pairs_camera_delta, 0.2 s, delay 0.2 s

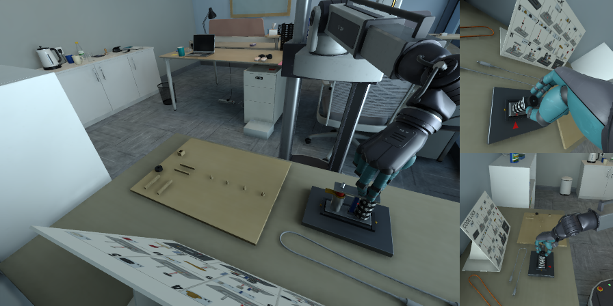R 297 76 429, 1 80 61, -88 30 -38, 29, tips 15 25 122, 24 69 123, 7 69 123, -8 29 72, -18 31 64. Base. Camera 443, -6 -81 -59

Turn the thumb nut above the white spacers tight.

position x=+0 y=-1 z=+1 rotation rx=-3.1 ry=-38.5 rz=-28.3 grip=-1 thumb thumb_x=+0 thumb_y=+1 thumb_z=+0 index index_x=+0 index_y=+1 index_z=+0 middle middle_x=+0 middle_y=+0 middle_z=+0 ring ring_x=+0 ring_y=+2 ring_z=+5 little little_x=+0 little_y=+2 little_z=+6 | base forward=+0 left=+0 turn_left=+0.0
